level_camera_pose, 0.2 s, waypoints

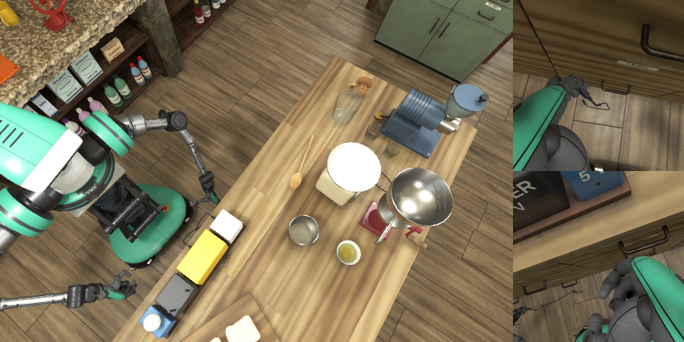R -488 1279 54, 34 59 73, 35 64 -68, 10, tips 17 29 106, 17 65 108, 7 44 74, -10 40 66, -21 39 59. L -276 1645 428, -58 68 -46, -80 -58 15, 96, tips 15 36 106, 22 -130 107, 3 -130 108, -13 -131 104, -31 -125 83. Base. Camera 2203, 1 93 37, 100 -1 0
R378820264534559573535564432010t500500500i500500500m500500500r500500500l500500500 L431911357442568454420442515096t500500500i500500500m500500500r500500500l500500500 B500500500

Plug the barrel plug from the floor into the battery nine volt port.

L437913373446582484418452530096t501501500i478505498m522503498l500500501
